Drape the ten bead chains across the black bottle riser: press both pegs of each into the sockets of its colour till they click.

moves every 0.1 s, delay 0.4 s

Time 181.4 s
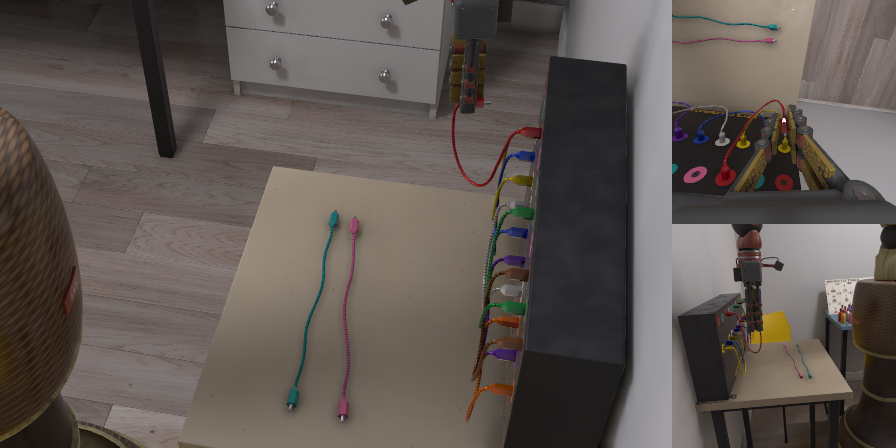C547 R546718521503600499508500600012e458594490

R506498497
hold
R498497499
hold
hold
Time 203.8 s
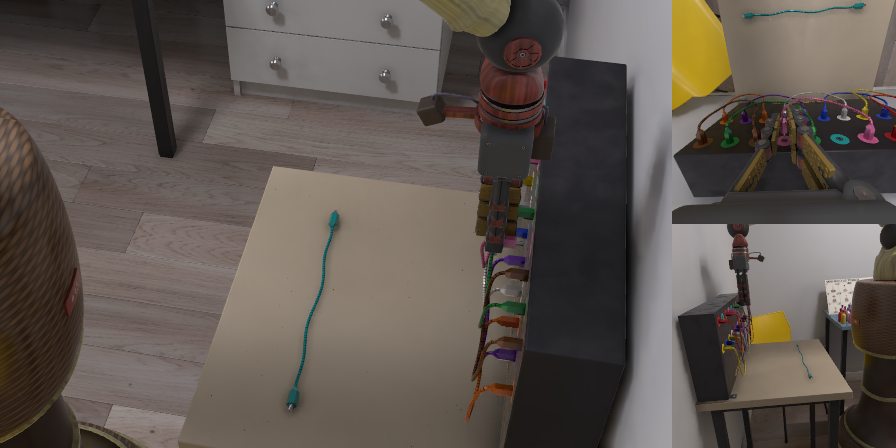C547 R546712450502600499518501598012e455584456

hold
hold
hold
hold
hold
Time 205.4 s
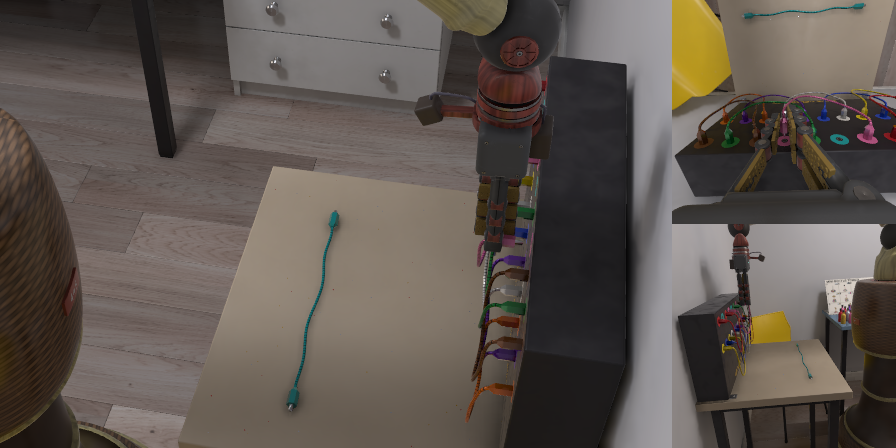C547 R546712450502600499518500598012e455584455

R511495497
R513496496
R512496496
hold
R503497498
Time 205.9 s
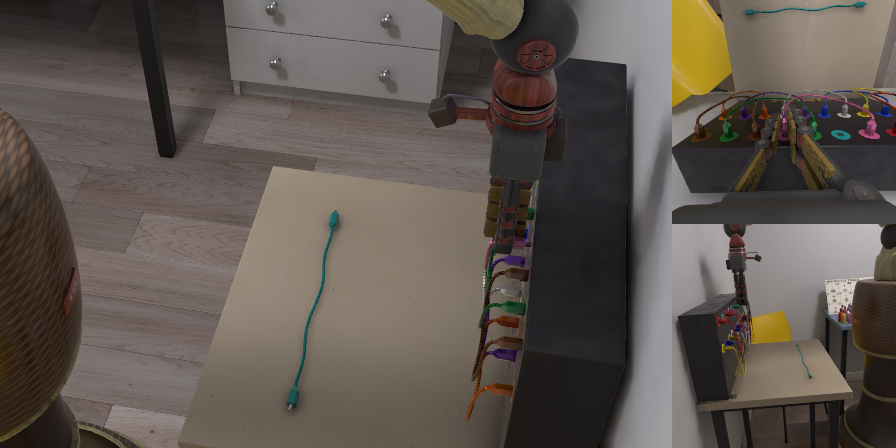C547 R548712449501600499517500599012e458587455

R499497499
R498498499
hold
R499497499
hold
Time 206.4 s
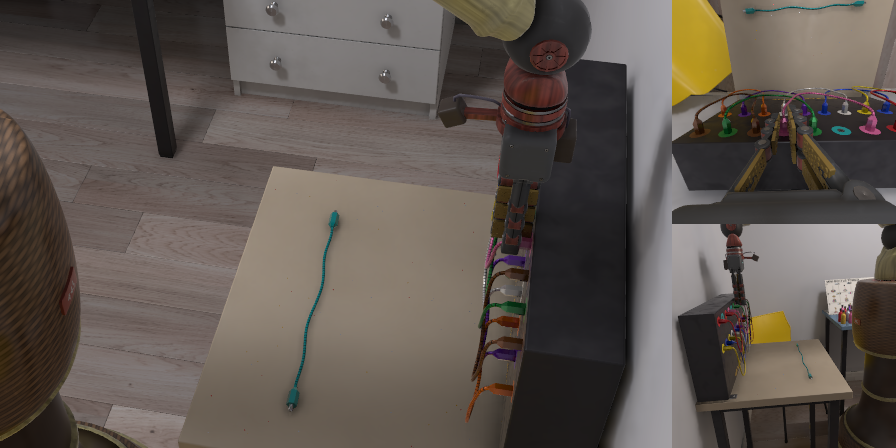C547 R550712449500600500517500599012e460589455

hold
R499497499500500499512
hold
hold
hold
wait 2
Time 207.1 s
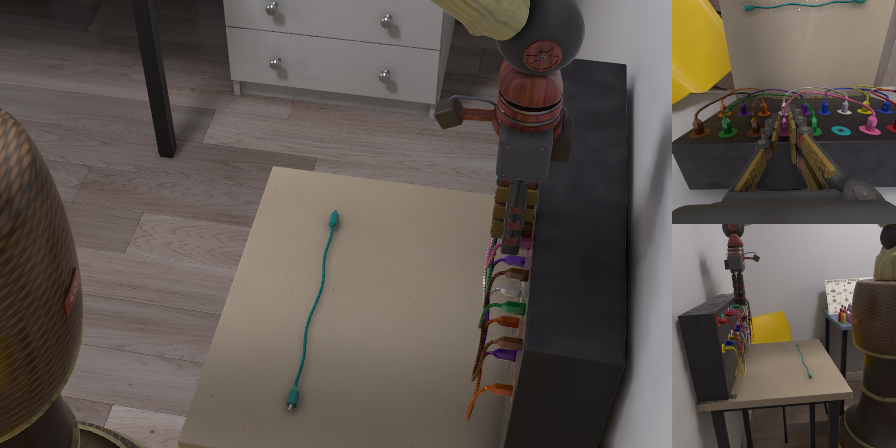C547 R550712449502600500517500599012e458587455

hold
hold
R495494501
R488486503
R474483510500498500500
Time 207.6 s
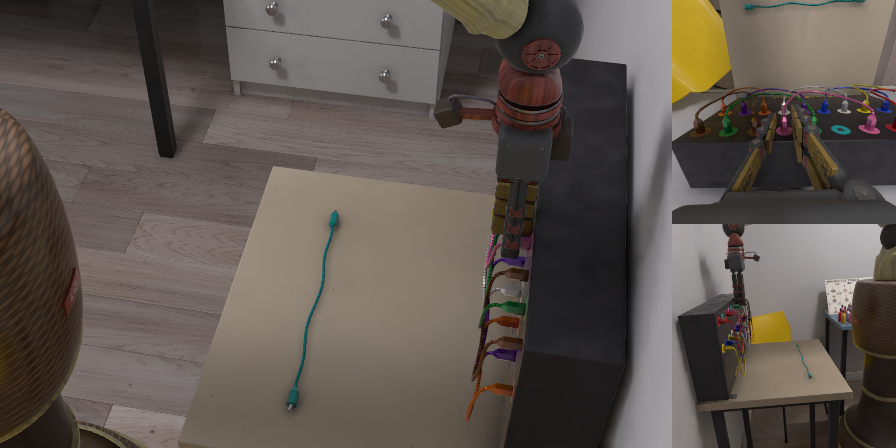C547 R550711449502600499517500599024e458587455

R458488519500493500500
R448500529500486500500
R448512535500478500500
R455523539500471501500
R463530541500467502500
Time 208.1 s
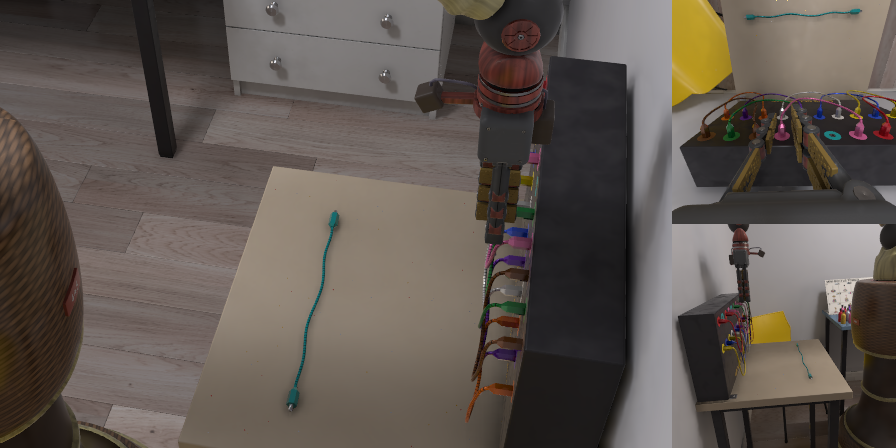C547 R543707452503600499515500599024e453582456

R468535543500464502500
R472537544501462501500
R473537545501461500500
R474537545500461500500
R476539544500462500500
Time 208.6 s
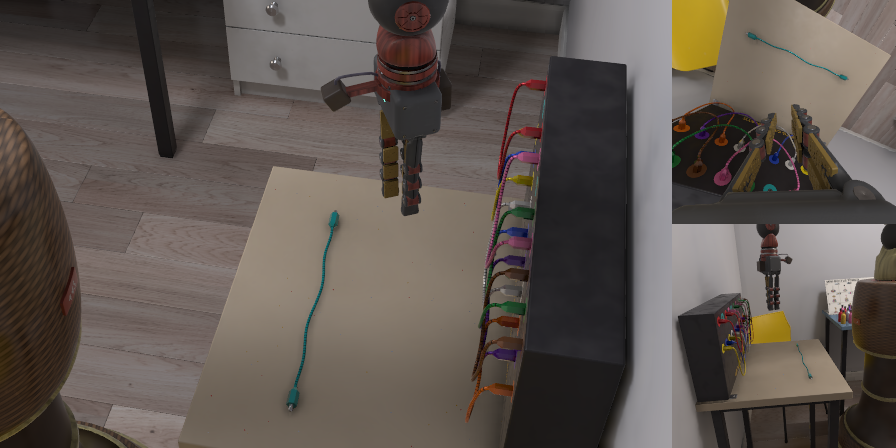C547 R520717472502600500468501595024e442574465

R477541543501464500500
R479543540501468500500
R481546536501472500500
R485545529501479500500
R489542519501489500500
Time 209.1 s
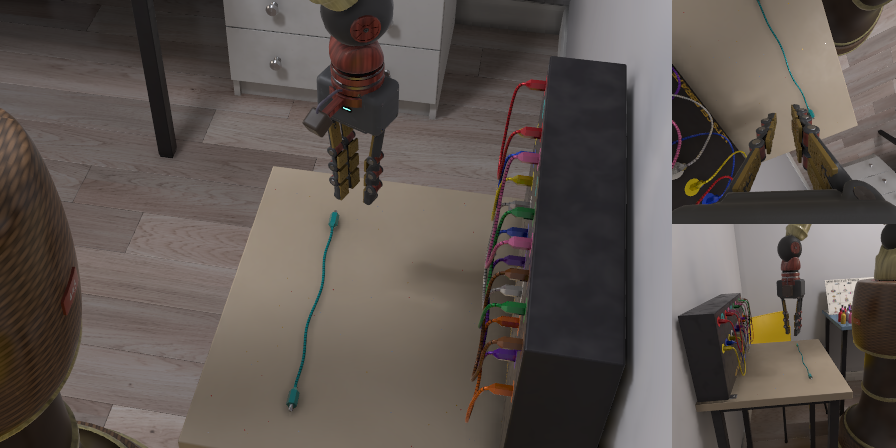C547 R506738496501600500414500551024e445582478

R495533510501496499500
R497523503
R499512500
R499503499501500500500
hold
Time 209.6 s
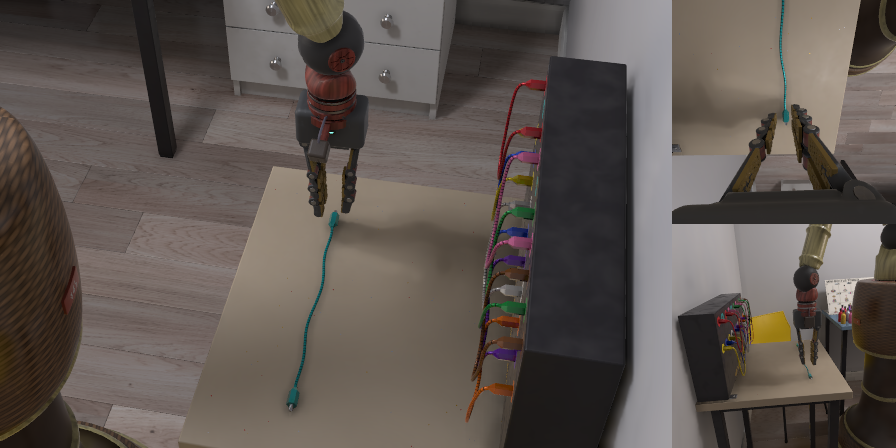C547 R498762511500600501401500516024e452598491

hold
hold
R500503500
R500507500
R499510499
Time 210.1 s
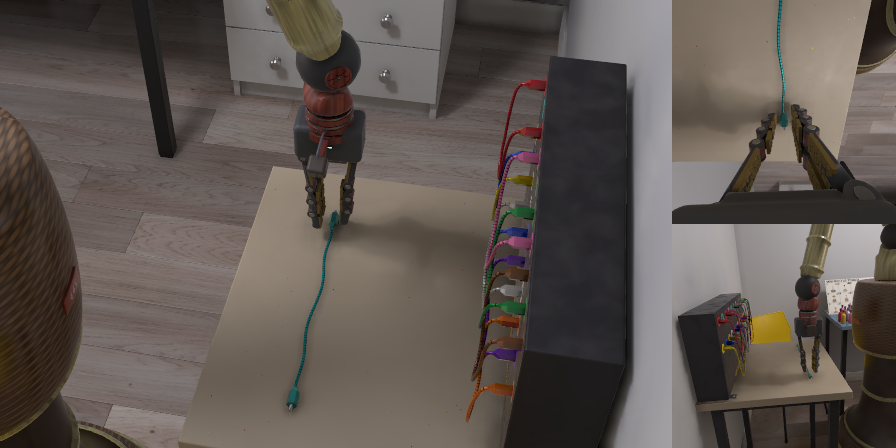C547 R498767512500600502401500515024e455603493

R499509499
R499507499
R499505499
R499502499
R499501499500500499490
R499501499500500499476
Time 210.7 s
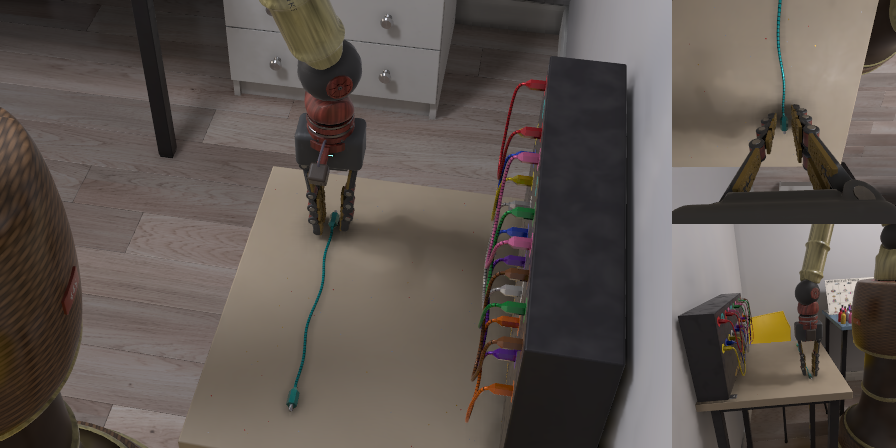C547 R498771512500600502401499515024e456607494

hold
hold
hold
hold
hold
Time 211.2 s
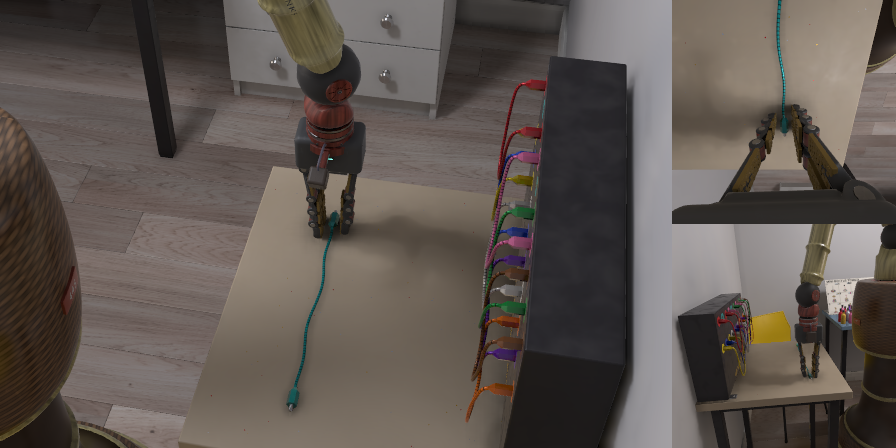C547 R498773512500600501401500515024e457608494

hold
hold
hold
hold
hold
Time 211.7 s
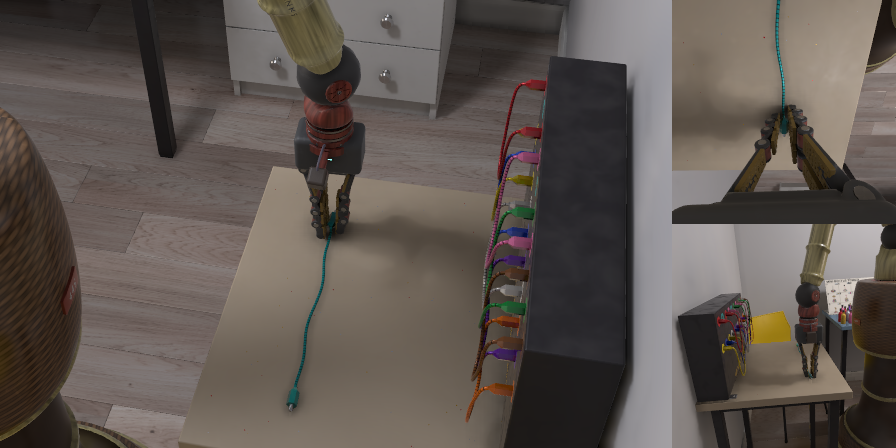C547 R498773512500600501401500515013e457608494

R502489498
R507477497500502500500
R518464493500510500500
R528460488500520500500
R539461486501529500500
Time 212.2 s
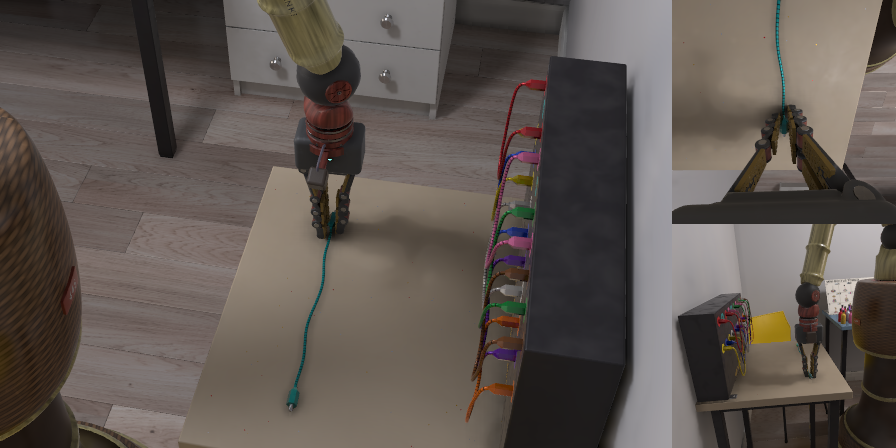C547 R498773512500600501401500515012e457608494

R544465485501535500500
R546467487500539500500
R544467490500540500500
R541464495500541499500
R538460500500541499500
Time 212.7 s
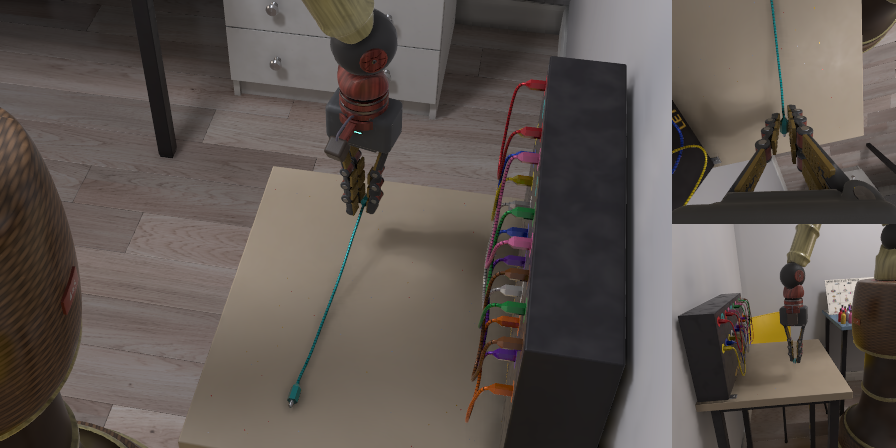C547 R512755507501600502411500546012e456599488

R532458505500538499500
R526458509500535500500
R520457513500531500500
R515457514500526500500
R510460511500519499500
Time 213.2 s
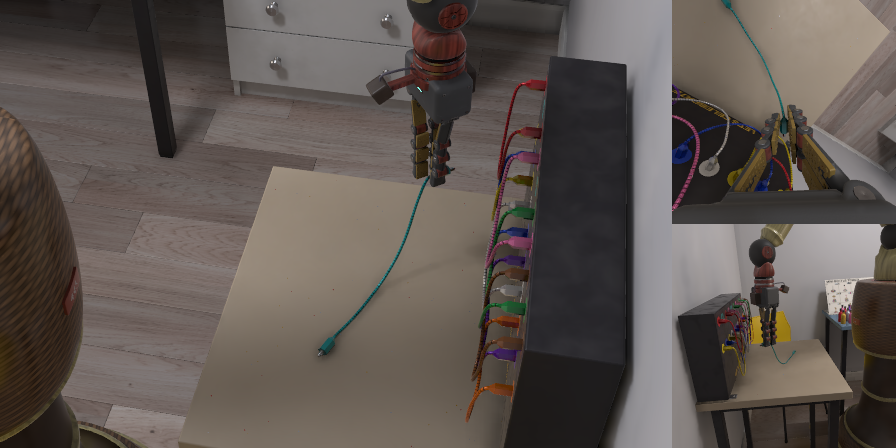C547 R535737505502600501465500594012e458596483

R508466506500513500500
R518476498501507500500
R529487492
R530496491
R522499494
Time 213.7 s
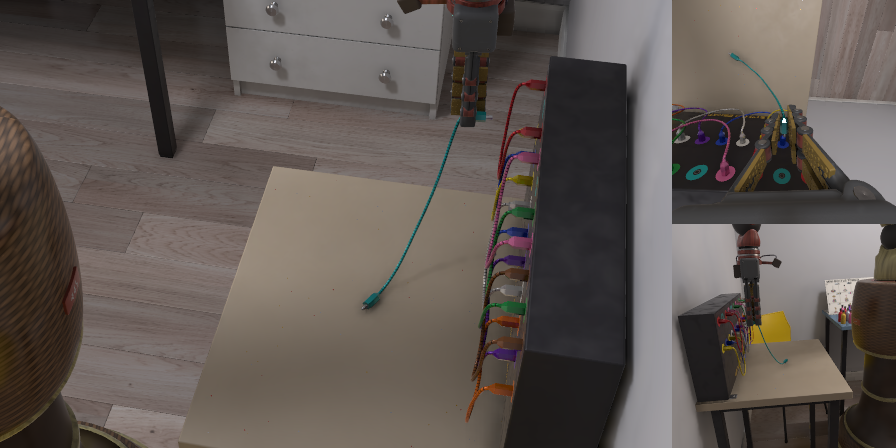C547 R544717511503600499511501599012e457591485

R510499497
hold
hold
hold
hold
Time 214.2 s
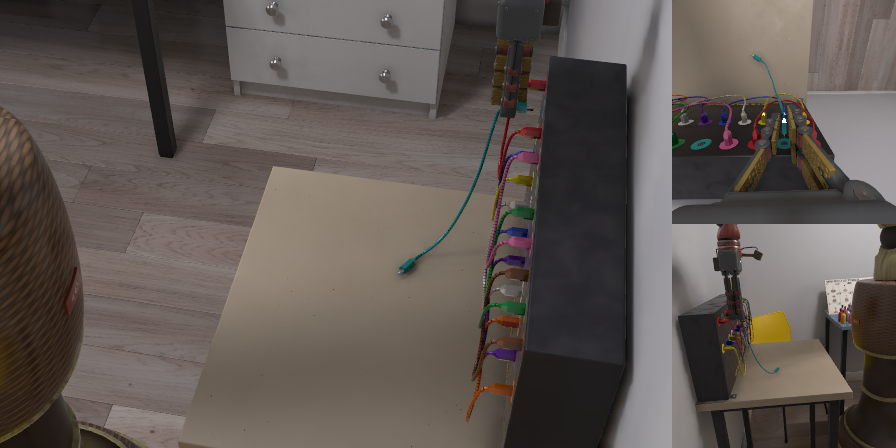C547 R557713509502600500515500599012e463596484

R500499499
hold
hold
hold
hold
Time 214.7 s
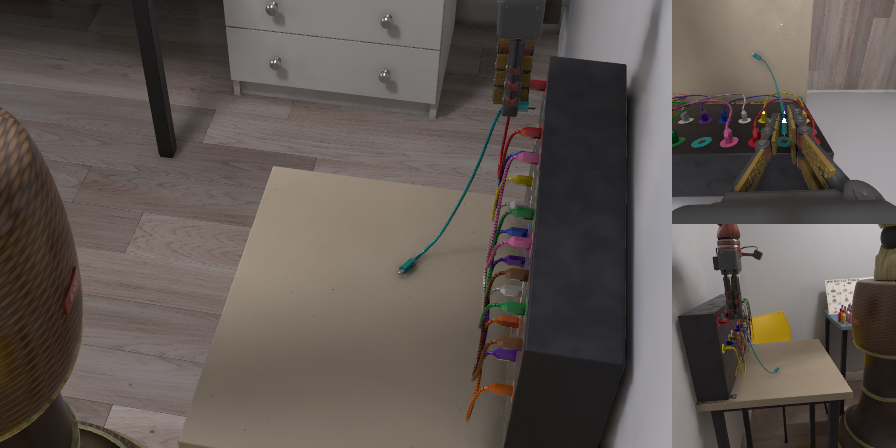C547 R557712509503600500515500599012e463596484

hold
hold
hold
hold
hold
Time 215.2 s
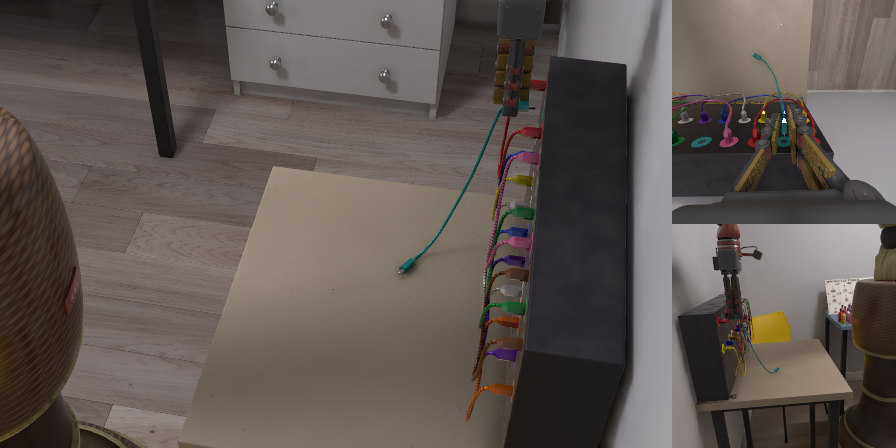C547 R557712509503600500515500599012e463596484

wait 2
R501498498500501500500
R504498498
R506498497
R506498497
R507496497
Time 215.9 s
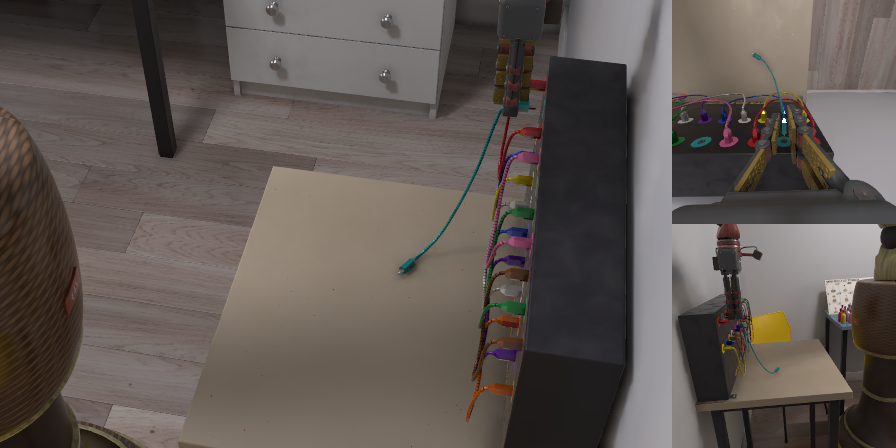C547 R557712509502600500515500599012e463596484

R507496498
R509495497
R512494497
R510495497
hold
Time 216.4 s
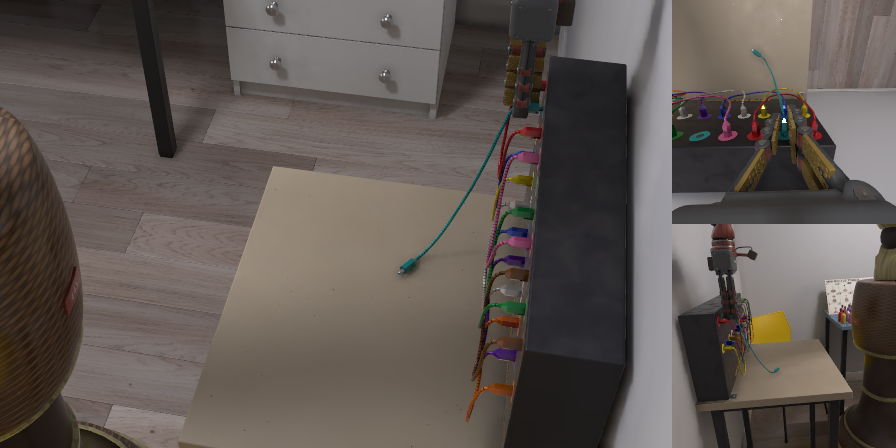C547 R560712508502600500516500599012e465599484

R503496498
R499496499
R498496499
R498496499
hold
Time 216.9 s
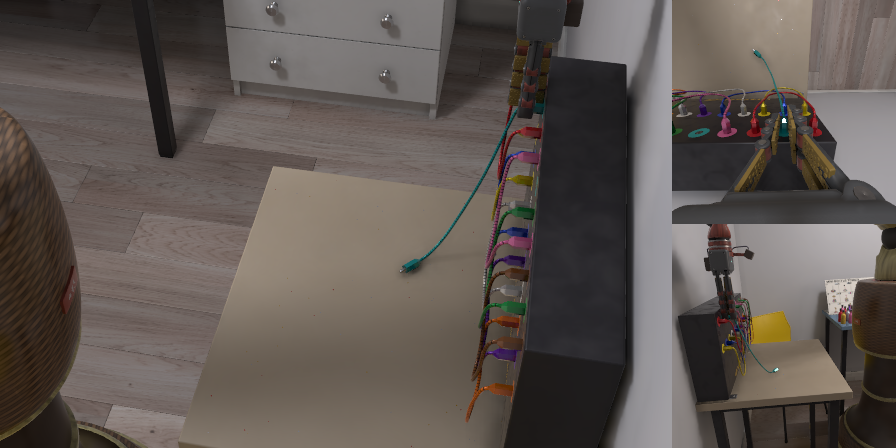C547 R562712508500600500516500599012e467602484

hold
R497497499500500500500
hold
hold
hold
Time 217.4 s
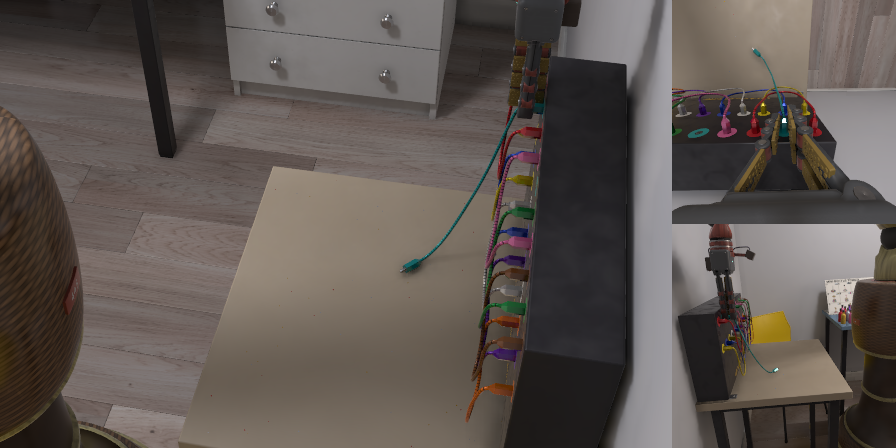C547 R562712508502600500516500599012e466600483

R497497499500500500512
hold
hold
hold
hold
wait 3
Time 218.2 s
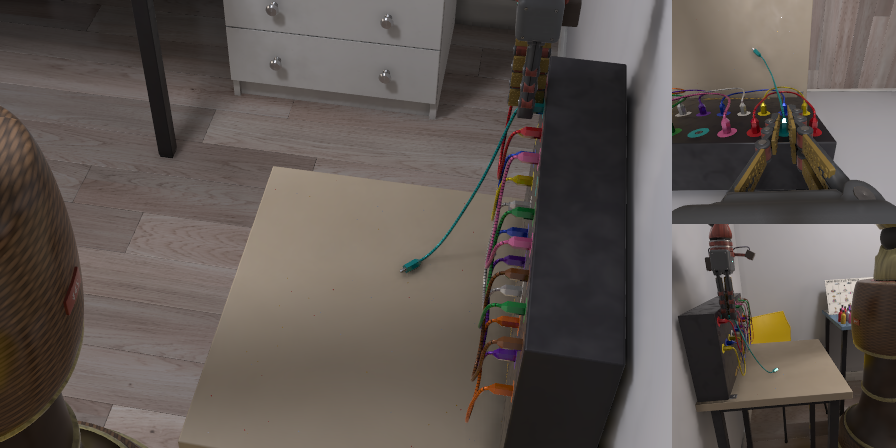C547 R562712508501600500515500599012e466600483

R497496500
R490487500499501499500
R478482501499505499500
R460485503500515499500
R450496502500526500500
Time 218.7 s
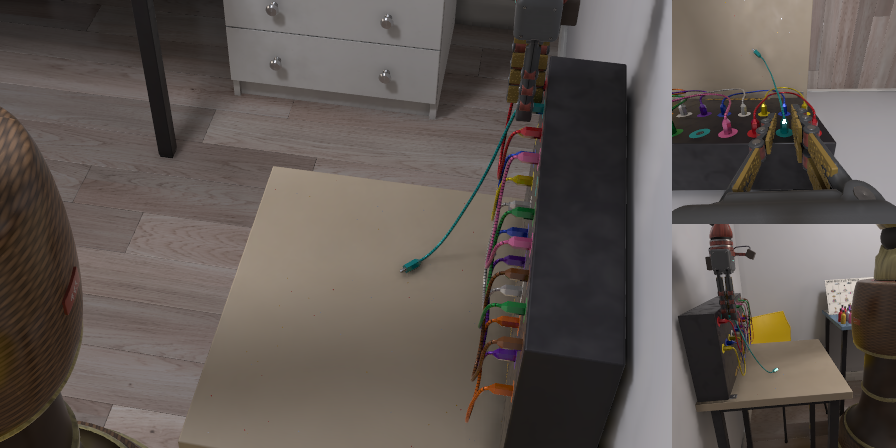C547 R561712508501600500516500599024e466600484

R452508499500534500500
R463519497500538501500
R474526493501540501500
R482529491501540501500
R487529489501540500500
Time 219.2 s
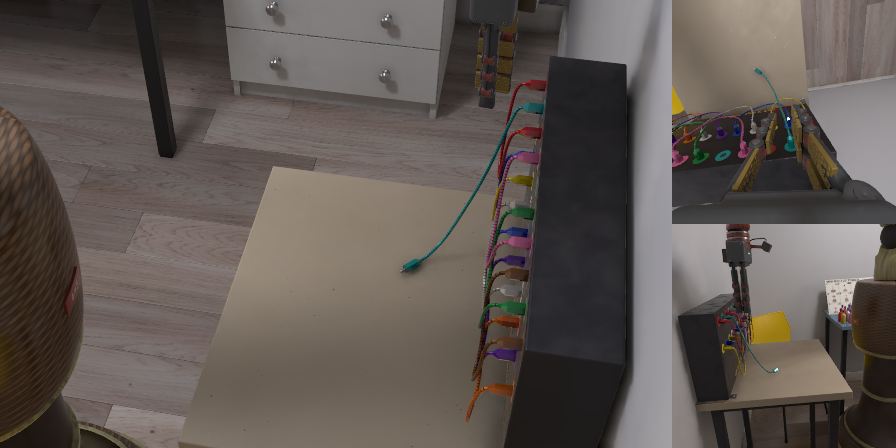C547 R547707509503600499536500593024e455587484

R489529489500540500500
R492528488500540500500
R493529488501540500500
R495530488501540500500
R495530488500540500500
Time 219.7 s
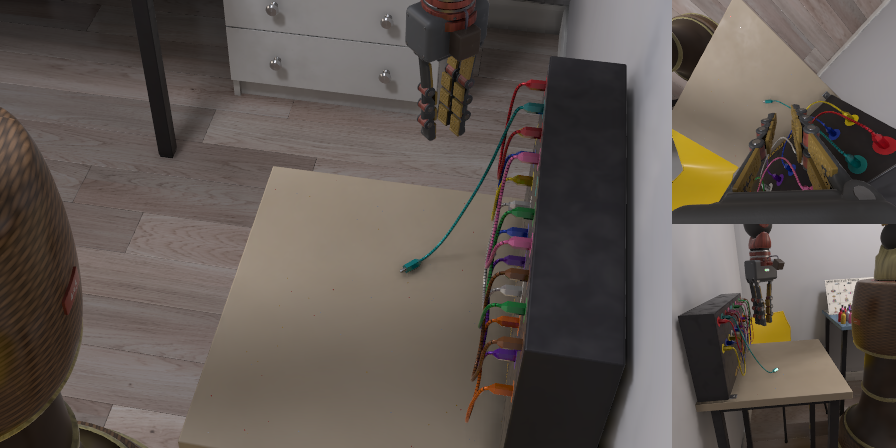C547 R534721506501600498588500547024e453587483

R495533488500540499500
R495535489500540499500
R495540489500540499500
R496543490500535499500
R496542492500525499500
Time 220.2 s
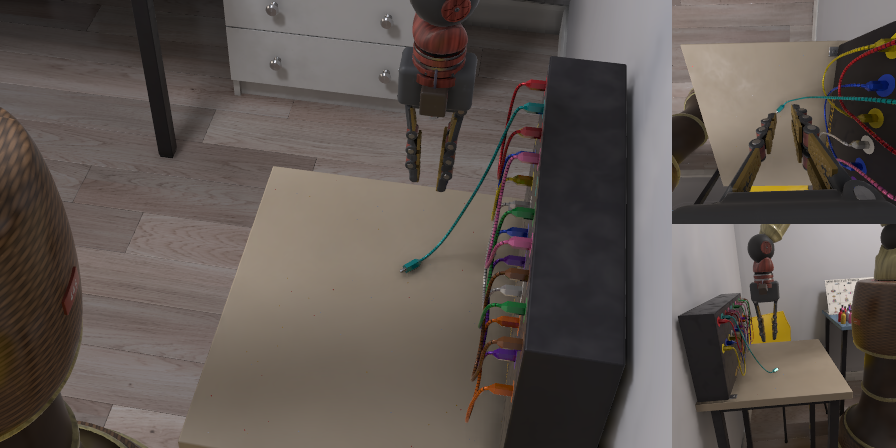C547 R531738500499600498597501476024e458595482

R498535495500515499500
R498525497500507499500
R498514499
R499504499
hold
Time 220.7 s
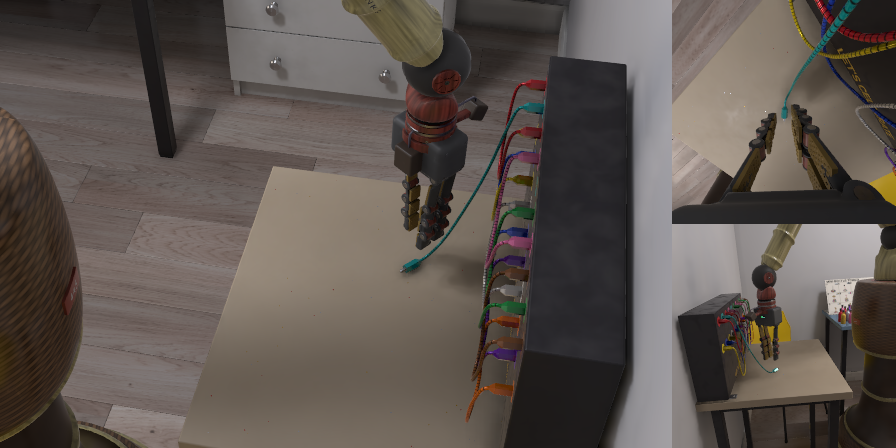C547 R529760495498600498564500423024e465608481

hold
hold
R499502500
R499507500501501500500
R498510500
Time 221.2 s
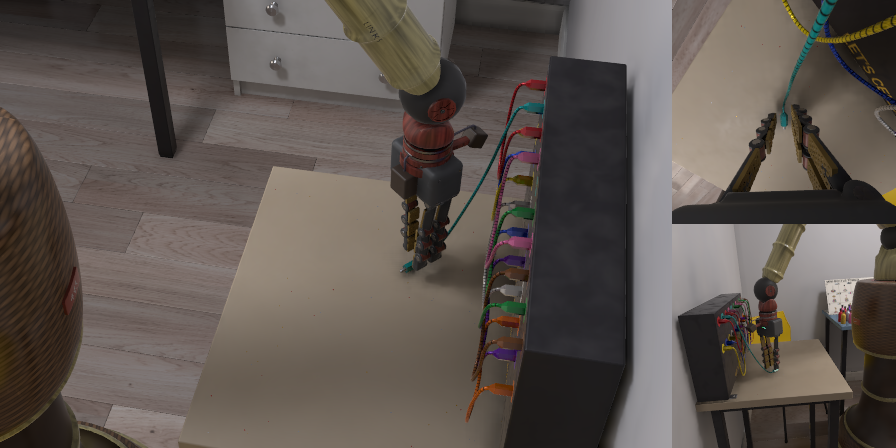C547 R529768494499600498559499419024e467614481

R499509499500500500500
R499507499
R499505499
hold
R499501500
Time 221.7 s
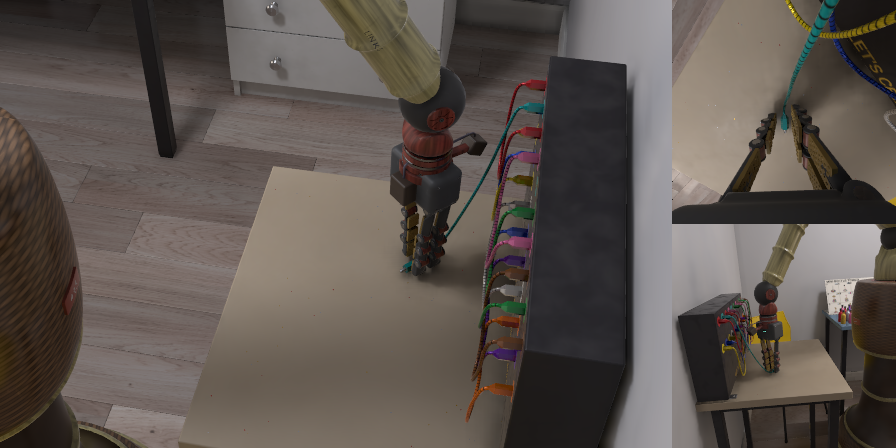C547 R529771495498600499558500419024e468616481

hold
R499501500500500500490
R499501500500500500490
R499501499500500500490
hold
R499501499500500500477
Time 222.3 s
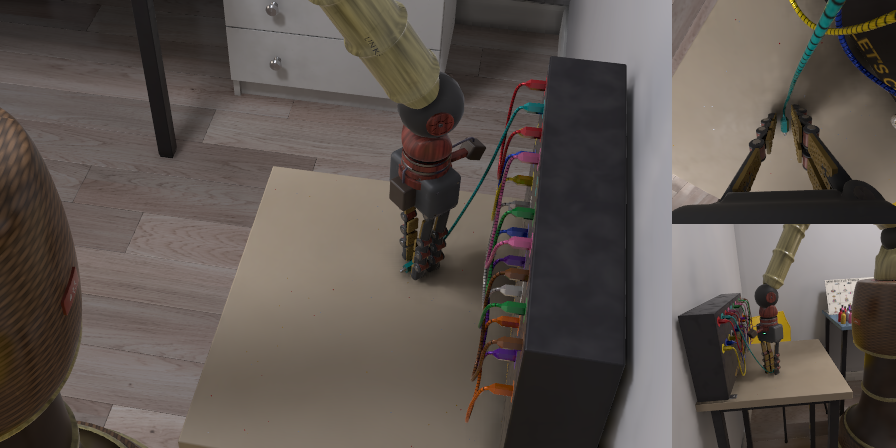C547 R529773495499600499558500419024e469618482

hold
hold
hold
hold
hold
hold
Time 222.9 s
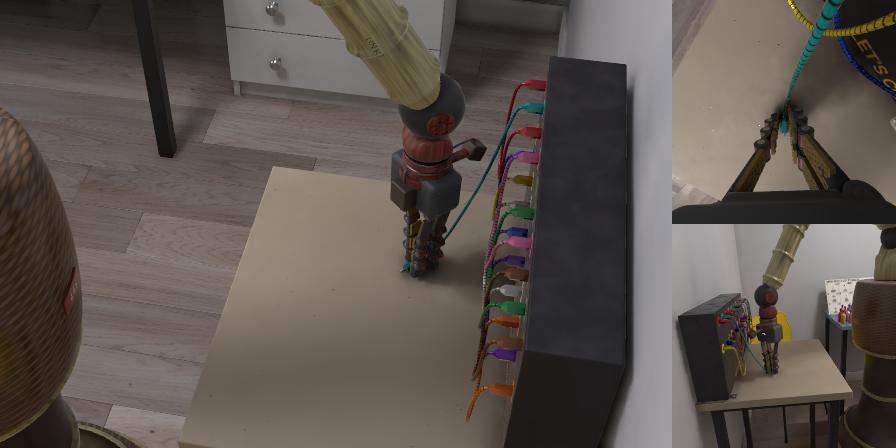C547 R529773495499600499558500419014e469618481

hold
hold
hold
R498489499500499500500
R498477498500495500500
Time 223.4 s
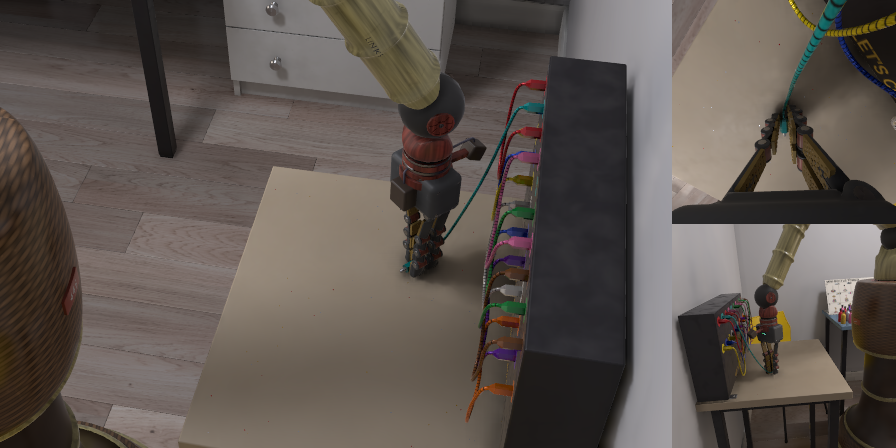C547 R529773495499600499558500419012e469618482

R501462495500482500500
R501457492500469501500
R503458490500462501500
R502464490499460501500
R503469490499460501500
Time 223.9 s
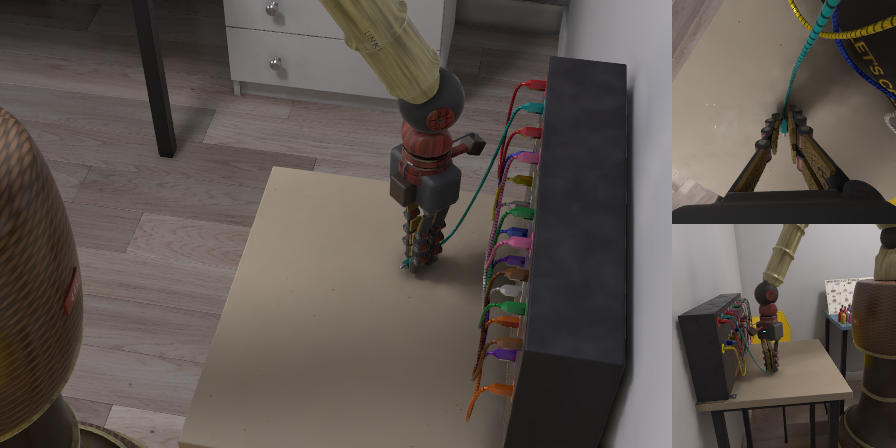C547 R529771495499600499559500419012e468615481

R503470490499461500500
R503471489500461500500
R503471489500460500500
R502472489500460501500
R502472490499460500500
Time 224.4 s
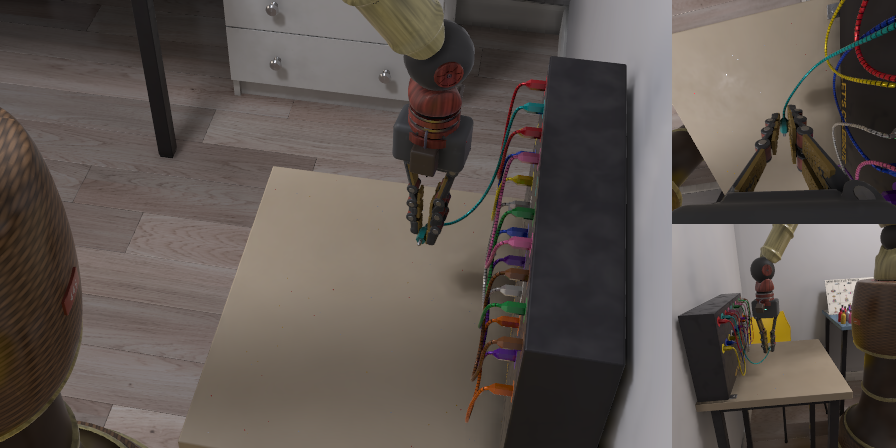C547 R531750490500600498596500474012e462601478

R502472490499460500500
R503471489499460500500
R504469488500461500500
R505467488500461500500
R511465486500461501500
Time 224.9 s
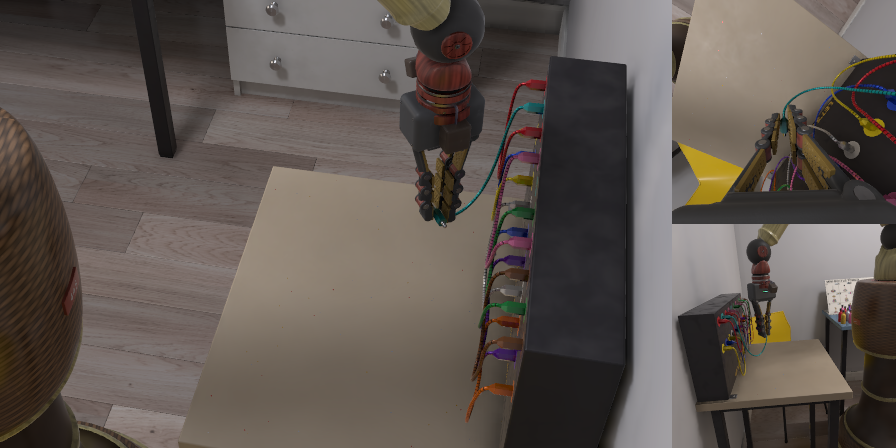C547 R532737485501600498593500537012e457592474

R518465484499464501500
R527472484499476500500
R530483486500490500500
R526492491
R518497495
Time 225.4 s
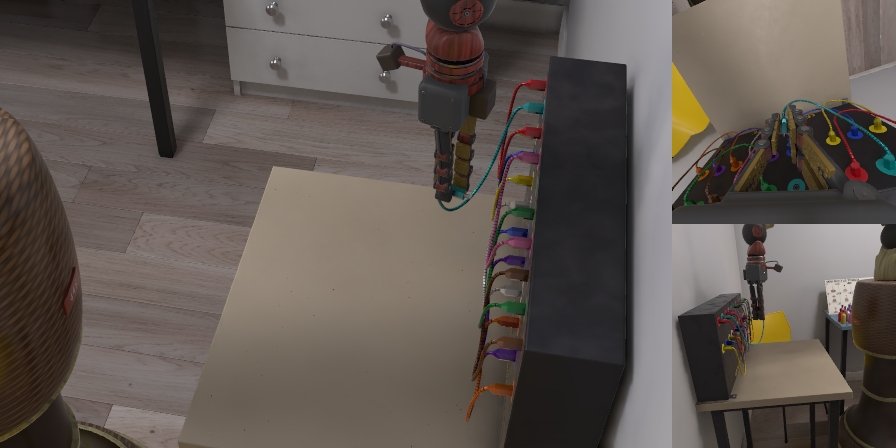C547 R536720479503600499539500592012e453584470

R507498498
hold
hold
hold
hold
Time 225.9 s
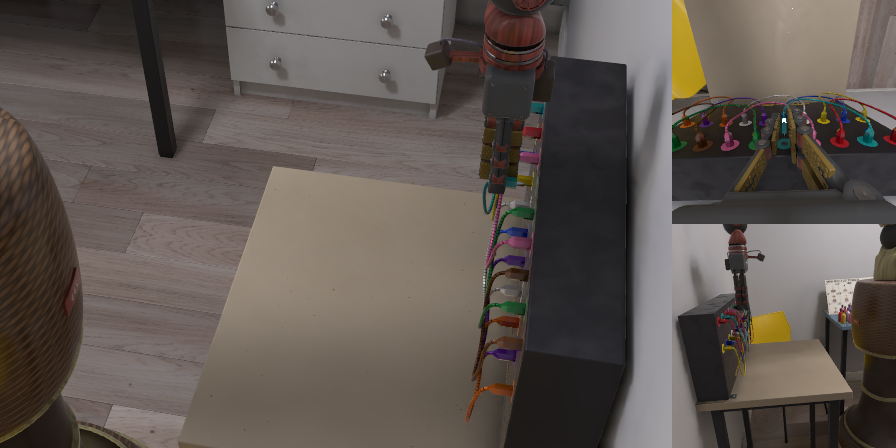C547 R549712474502600500518500598012e458587467

hold
hold
hold
hold
hold
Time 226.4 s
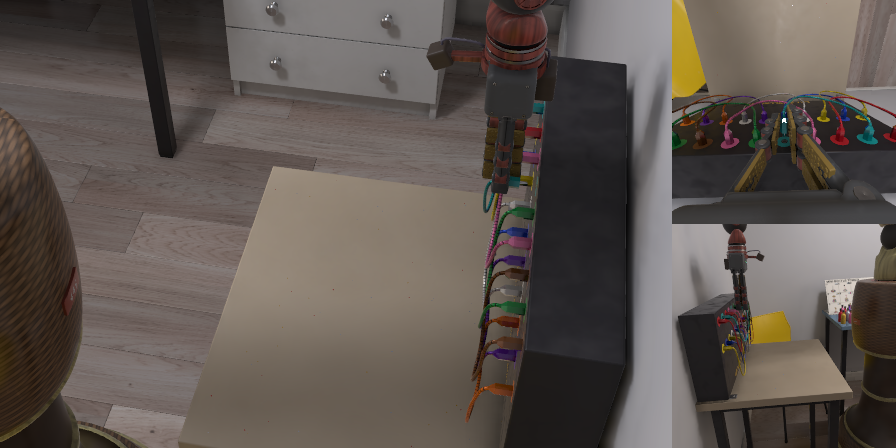C547 R550712474502600500518500598012e458587467

hold
hold
hold
R502498498500499500500
R505499497500498500500
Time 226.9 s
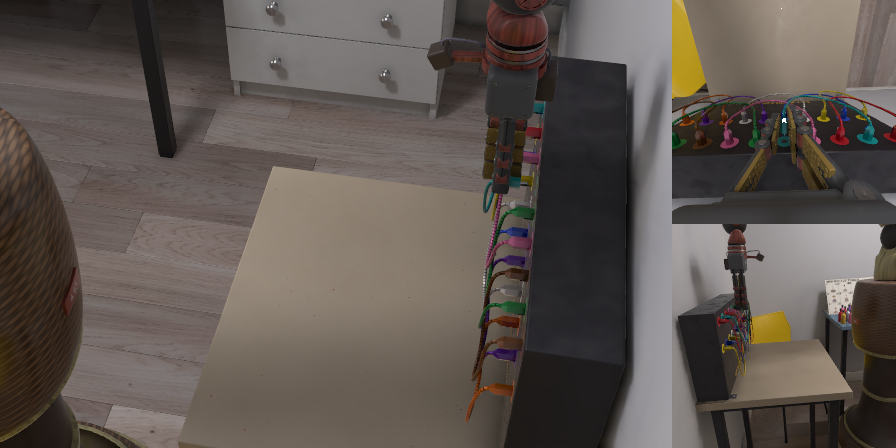C547 R550712474502600500518500598012e458587467

R506499496
R506499497
R506497497
R507496497
R511496497
R513495496
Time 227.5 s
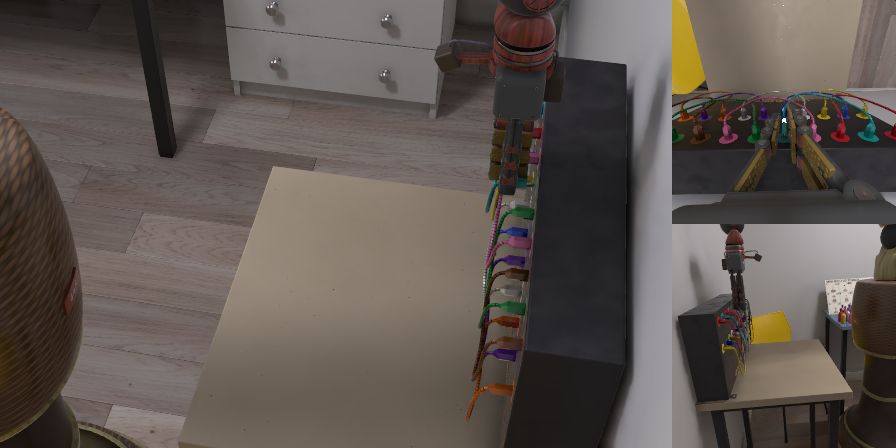C547 R552712473502600500516500599012e459589466

R512495496
hold
R503496498
R499497499
hold
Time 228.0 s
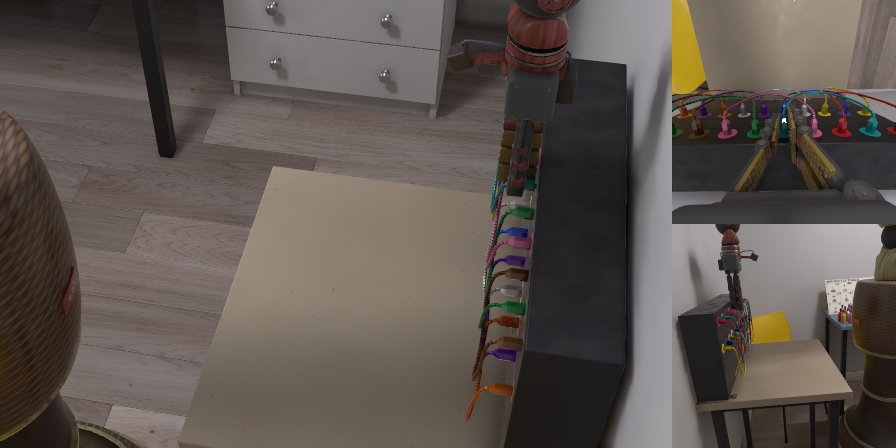C547 R555712473500600500516500599012e462592466

R499497499
hold
hold
R498498499500500500500
hold
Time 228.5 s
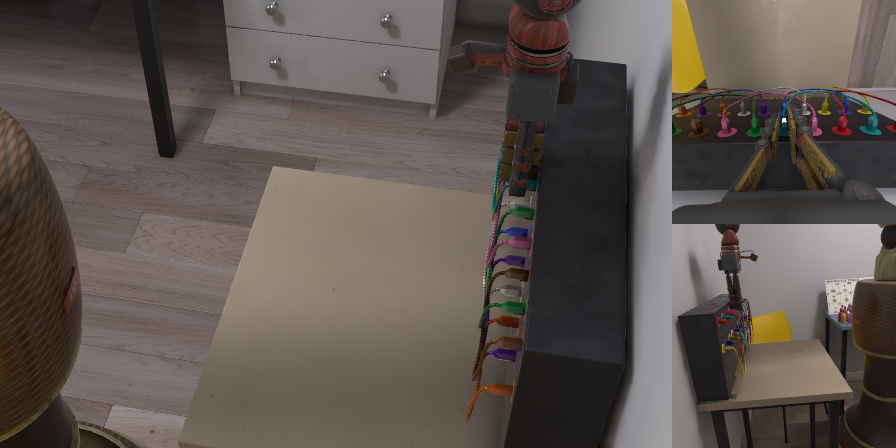C547 R555712472501600500516500599012e462591466

hold
hold
R498498499500500500512
hold
hold
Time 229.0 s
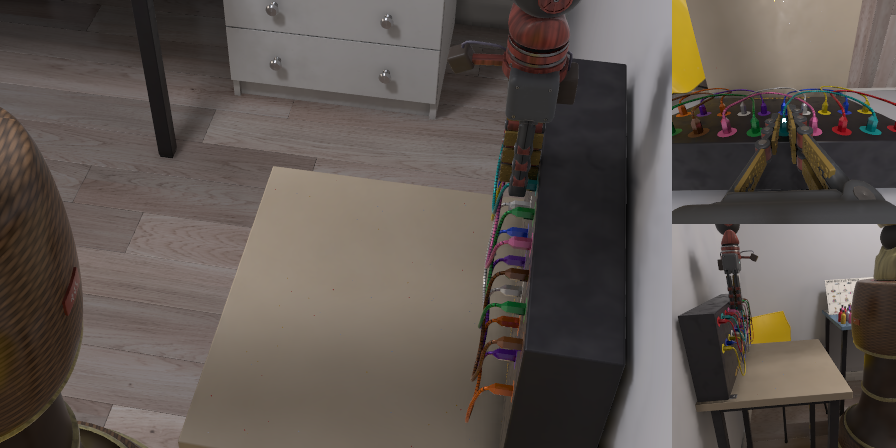C547 R555712472501600500516500599012e461591466

hold
hold
hold
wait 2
R497494500500500499500
R492483500
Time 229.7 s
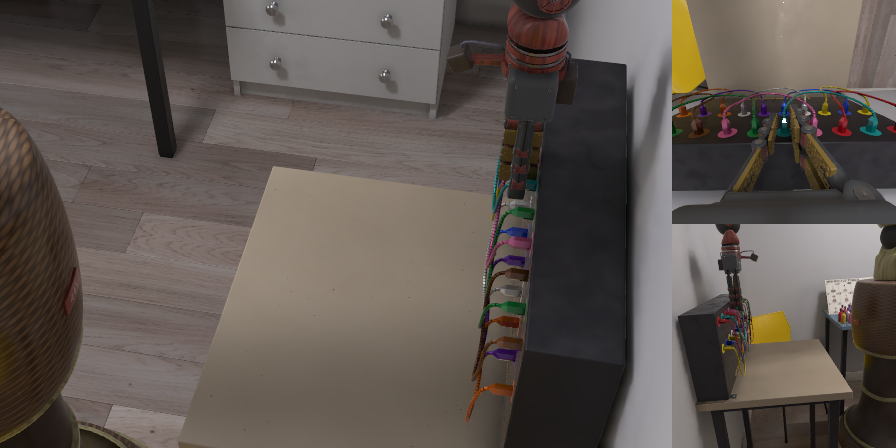C547 R555712472501600500516500599023e461591466

R484470501499500497500
R474458502498500491500
R466451503497501485536
R464449503496501479500
R467452502496501476500
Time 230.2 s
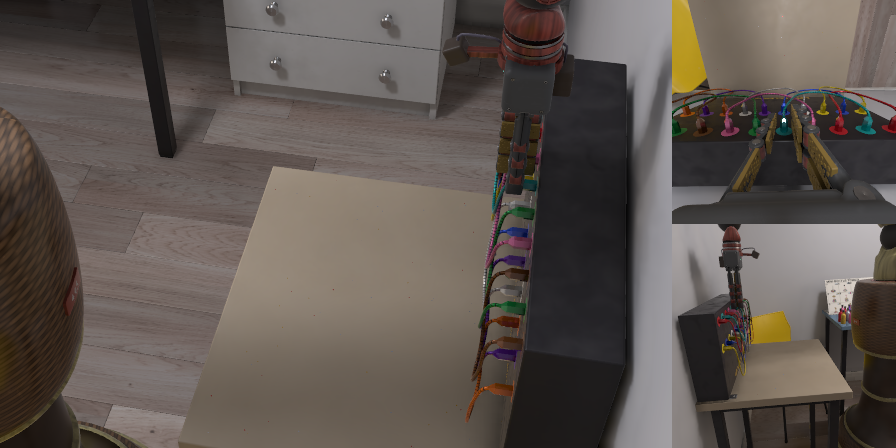C547 R553708473502600500516500599024e459588466

R471455501496501477500
R476458500496501480500
R482467499497501485500
R488476499499501491500
R493486499
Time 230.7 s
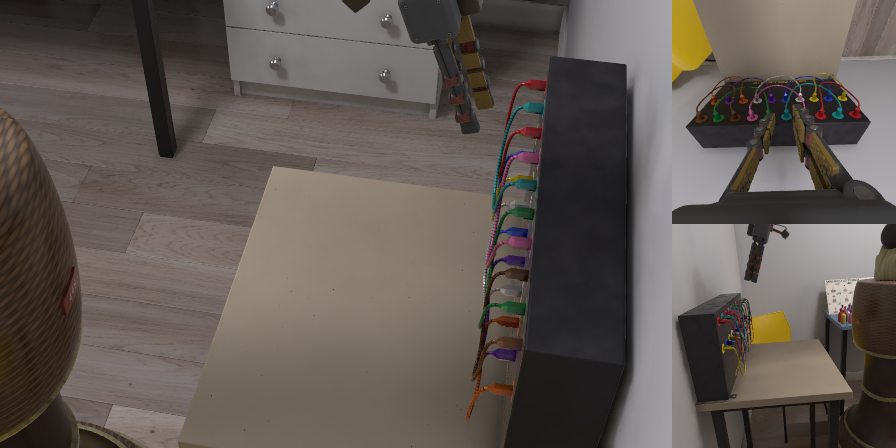C547 R536684474536593493518500598033e428564467

R497494499500500499500
R499498499
hold
hold
hold
